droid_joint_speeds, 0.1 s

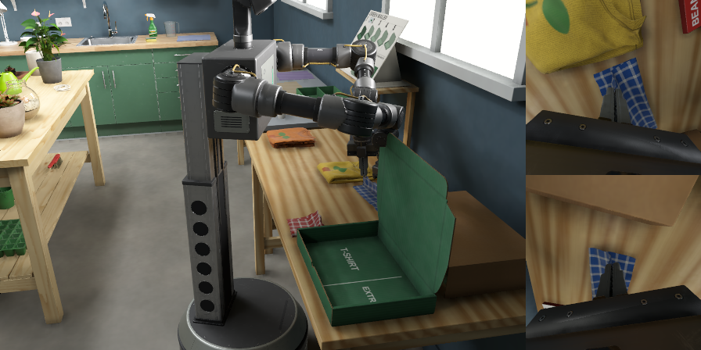R joints 84 12 -102 84 -69 -12 24, 571 -70 897, 17 8 -98, -66 -73 -18, 2. L joints 93 12 -119 105 -61 -10 84, 477 104 890, 10 -1 -100, 99 -13 10, 2. Torso joints 798. Base. Camera 459 -1657 1658, -19 89 -41, 98 20 -2

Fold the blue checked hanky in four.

[0.04, 0.03, 0.06, 0.02, 0.02, -0.03, 0.08, 1.00, 0.07, 0.10, 0.04, 0.11, 0.01, -0.11, 0.13, 0.99, 0.000, 0.000, 0.000, 0.00]
